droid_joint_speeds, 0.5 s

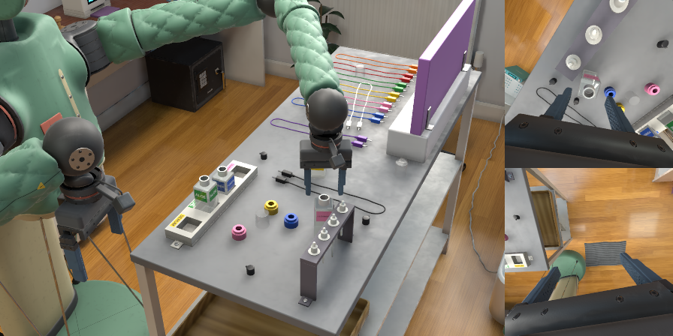R joints 110 82 -85 128 107 -107 49, 523 -444 287, 0 0 -100, 0 -100 0, 110. L joints 104 27 -104 95 101 -81 -8, 802 22 130, 0 0 -100, -96 -28 0, 62. Torso joints 570. Base. Camera 1051 -1091 998, -29 76 -58, 95 32 -4

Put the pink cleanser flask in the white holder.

[0.00, 0.00, 0.00, 0.00, 0.00, 0.00, 0.00, 0.00, -0.02, 0.00, -0.01, 0.00, -0.02, 0.01, -0.02, 0.44, 0.000, 0.000, 0.000, 0.000]
